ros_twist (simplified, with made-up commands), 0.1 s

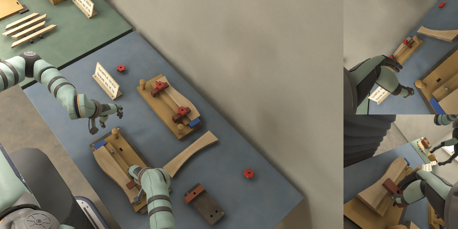R 376 -153 893, 2 0 -100, -3 100 0, 17, tips 13 24 104, 18 53 105, 4 53 106. L 421 59 989, 0 0 -100, -100 -1 0, 58, tips 13 -4 104, 17 -75 105, 3 -75 105. Base. Camera 165 -526 2066, 36 37 -86, 77 -63 5

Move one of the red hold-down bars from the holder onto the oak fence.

right_twist: {linear: {x: 0.002, y: 0.003, z: -0.022}, angular: {x: -0.01, y: -0.04, z: 0.00}}
right_gripper: {position: 0.002}
right_thumb: {thumb_x: 0.000, thumb_y: 0.000, thumb_z: 0.000}
right_index: {index_x: 0.000, index_y: 0.000, index_z: 0.000}
right_middle: {middle_x: 0.000, middle_y: 0.000, middle_z: 0.000}
left_twist: {linear: {x: 0.000, y: 0.000, z: 0.000}, angular: {x: 0.00, y: 0.00, z: 0.00}}
left_gripper: {position: 0.058}
left_thumb: {thumb_x: 0.000, thumb_y: 0.000, thumb_z: 0.000}
left_index: {index_x: 0.000, index_y: 0.000, index_z: 0.000}
left_middle: {middle_x: 0.000, middle_y: 0.000, middle_z: 0.000}
cmd_vel: {linear: {x: 0.000, y: 0.000}, angular: {z: 0.00}}
